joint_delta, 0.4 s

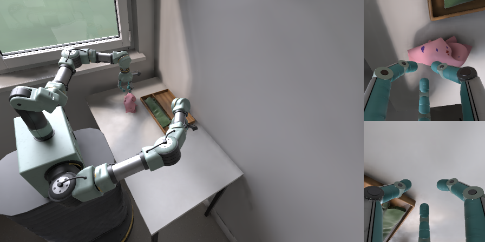R joints 103 13 -104 69 -108 99 22, 605 -64 897, 7 0 -100, -100 -3 -7, 49, tips 0 -33 147, 28 16 146, -28 16 146. L joints 113 63 -116 88 -111 102 -79, 495 452 885, 1 -1 -100, 35 -94 1, 28, tips 0 22 147, 19 -11 147, -19 -11 146. Torso joints 255. Base. Camera 164 -623 1788, 42 53 -73, 85 -52 11

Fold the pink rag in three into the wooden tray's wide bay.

R500501500500500500500501t500500500i500500500m500500500 L463525490487497455427501t500500500i500500500m500500500 B500500500
